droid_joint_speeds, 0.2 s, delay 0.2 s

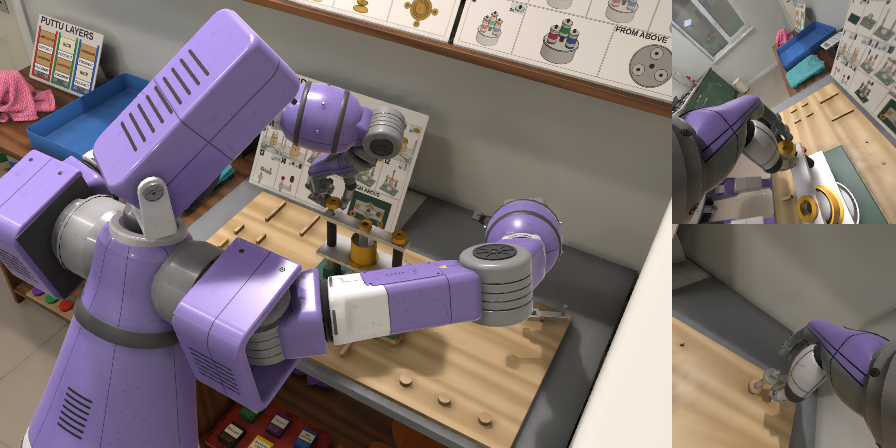R joints 120 54 -121 72 88 -34 24, 626 -380 146, 0 0 -100, 100 0 0, 52, tips 15 14 124, 24 80 125, 6 80 125, -10 40 66. L joints 124 -9 -107 61 99 -115 161, 490 -29 248, 0 0 -100, 11 -99 0, 23, tips 14 -24 125, 24 -61 126, 6 -63 125, -10 -42 56. Torso joints 473. Base. Camera -414 -585 1100, 65 39 -65, 52 -85 1

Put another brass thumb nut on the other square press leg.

[0.00, 0.00, 0.00, 0.00, 0.01, 0.00, -0.01, 0.46, 0.000, 0.000, 0.000, 0.000, 0.000, 0.000, 0.000, 0.000, 0.000, 0.000, 0.000, 0.000, -0.02, 0.03, 0.00, 0.05, -0.02, 0.05, 0.04, 0.92, 0.000, 0.000, 0.000, 0.000, 0.000, 0.000, 0.000, 0.000, 0.000, 0.000, 0.000, 0.000, 0.000, 0.000, 0.000, 0.00]
